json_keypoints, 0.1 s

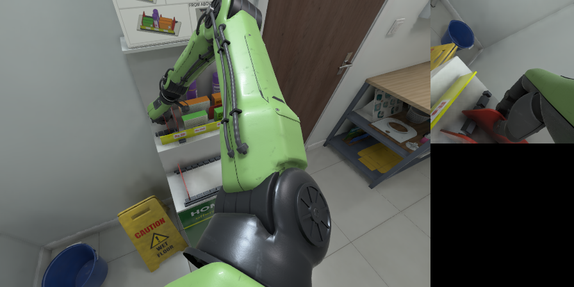R 551 -479 1046, 20 -40 -89, 68 71 -17, 0, tips 15 39 124, 23 52 125, 7 52 124, -10 40 58. Base. Head -62 48. Camera 88 -70 1542, 31 -59 -74, -88 -47 0
{"arm": {"points": [526.4, -430.5, 1152.8, 543.7, -486.2, 1047.4, 557.3, -471.9, 1044.0], "thumb": [15.0, 38.8, 123.8], "index": [22.6, 51.6, 125.3], "middle": [7.0, 52.4, 124.5], "ring": [-9.7, 40.4, 58.5]}, "base": [0.0, 0.0, 0.000], "head": [-1.081, 0.837]}

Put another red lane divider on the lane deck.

{"arm": {"points": [526.9, -430.2, 1177.0, 544.3, -485.8, 1071.6, 557.9, -471.5, 1068.2], "thumb": [17.2, 56.9, 116.6], "index": [20.7, 41.9, 121.2], "middle": [6.0, 45.5, 121.2], "ring": [-9.8, 40.9, 57.4]}, "head": [-1.079, 0.837]}
